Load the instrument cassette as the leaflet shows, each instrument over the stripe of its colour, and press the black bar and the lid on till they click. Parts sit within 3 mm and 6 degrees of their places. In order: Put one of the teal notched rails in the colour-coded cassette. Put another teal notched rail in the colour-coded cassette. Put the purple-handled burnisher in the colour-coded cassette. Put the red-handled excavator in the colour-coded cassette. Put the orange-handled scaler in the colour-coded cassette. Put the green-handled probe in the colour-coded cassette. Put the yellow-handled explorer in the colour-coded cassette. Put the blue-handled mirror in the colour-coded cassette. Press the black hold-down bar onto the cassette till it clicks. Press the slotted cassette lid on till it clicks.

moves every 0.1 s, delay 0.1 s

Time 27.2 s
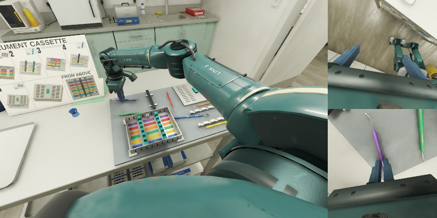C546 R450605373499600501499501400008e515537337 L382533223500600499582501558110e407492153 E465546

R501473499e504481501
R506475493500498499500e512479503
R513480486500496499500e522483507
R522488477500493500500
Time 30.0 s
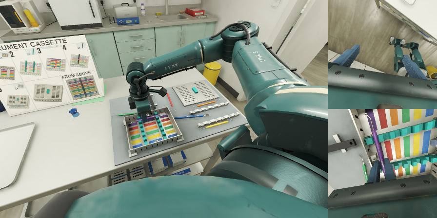C546 R481607340500600500532500405017e552529343 L382533223500600499582501558110e407492153 E465546

hold
hold
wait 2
R500490500
R501480501500499500500
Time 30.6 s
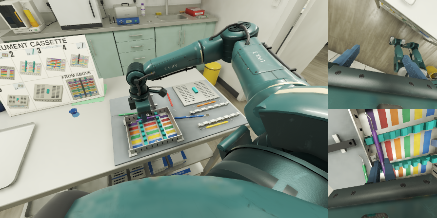C546 R481605340499600500532500405013e553529342 L382533223500600499582501558110e407492153 E465546

R503475503500496500500
R506476507500492500500
R511482514500484500500
R516488521500476500513
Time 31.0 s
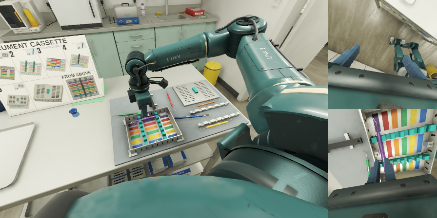C546 R483596342499600500541500409013e557525342 L382533223500600499582501558110e407492153 E465546

R518494523500472500500
R519498524500471500500e514500497
R519500524500471500500e513500497
R519500524500471500500e513502497
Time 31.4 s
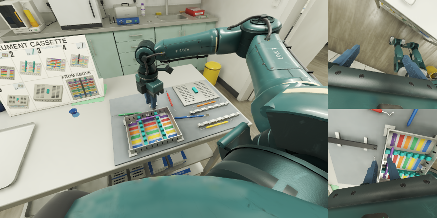C546 R492594354500600500578500438026e565526340 L382533223500600499582501558110e407492153 E465546

R519501524501471500500e512503497
R519500525501471500500
R519500525500471500500
R519501524500471500500
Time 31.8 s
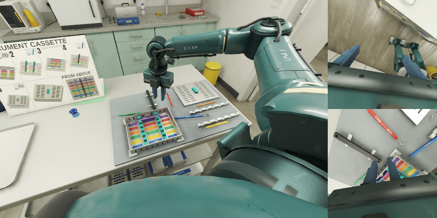C546 R500594363500600500596500471026e570527339 L382533223500600499582501558110e407492153 E465546

R519503524500471500500
R517504523501473500500
R514506518501479500500
R509506512500485500500
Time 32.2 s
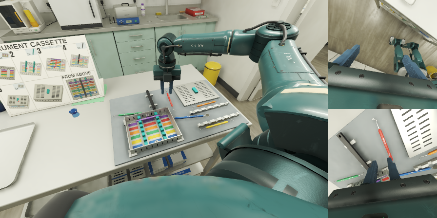C546 R508595373500600501599500512026e573529338 L382533223500600499582501558110e407492153 E465546

R504504506500492500500
hold
hold
hold
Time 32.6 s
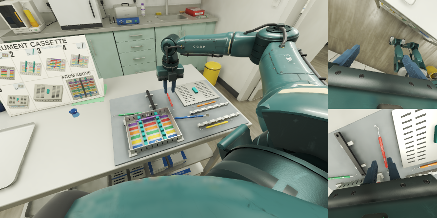C546 R509597375500600501597500522026e573530338 L382533223500600499582501558110e407492153 E465546

R502510501
R503520501
R503525501e498505501
R502524501
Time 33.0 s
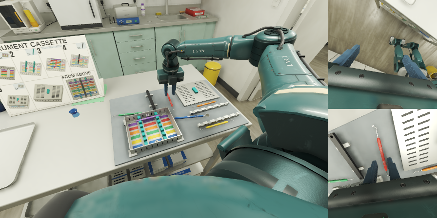C546 R510604376500600501597500522026e573531338 L382533223500600499582501558110e407492153 E465546

R500519500
R500513500500500501474
R500506500
hold
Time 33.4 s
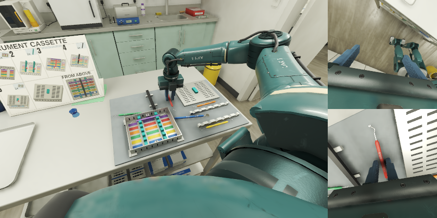C546 R511610376499600501597501522010e572533338 L382533223500600499582501558110e407492153 E465546

hold
R500500500
hold
R500499500
R500491500
R500481500
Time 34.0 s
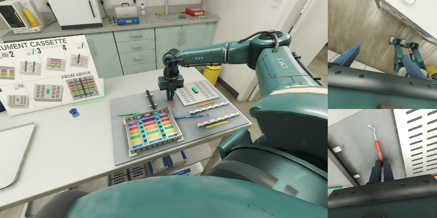C546 R511609376499600501597501522008e573533338 L382533223500600499582501558110e407492153 E465546

R500475500
R499473498500502499500
R495475492500508499500
R492480485500516500500
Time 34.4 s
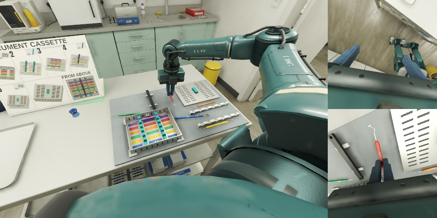C546 R510598375499600501598500519008e574529337 L382533223500600499582501558110e407492153 E465546

R489488479500522500500
R486494475500526500500e496494501
R485498473499528500500e493494502
R485500473499529500500
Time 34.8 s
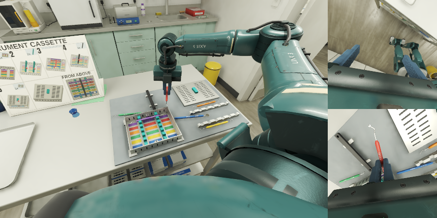C546 R505594365500600501599501485008e573527338 L382533223500600499582501558110e407492153 E465546

R485501473500528500500
R485500473500528500500
R485500473499528500500
R485500473499529500500
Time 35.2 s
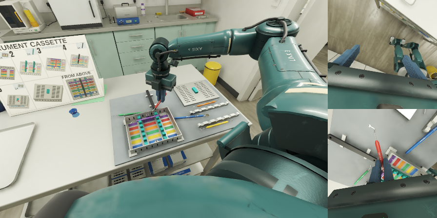C546 R498594354500600501583501445008e570526339 L382533223500600499582501558110e407492153 E465546

R485500473500529500500
R486501474500528500500
R486503474500528500500e485494503
R486506476500526500500e484495503
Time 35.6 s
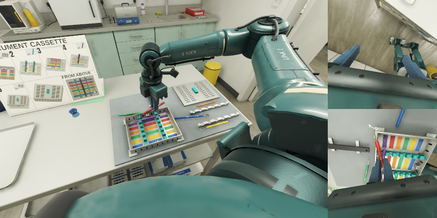C546 R491594342500600501553501415008e564525340 L382533223500600499582501558110e407492153 E465546

R490510484500518500500
R495514492500509500500
R499510497
hold
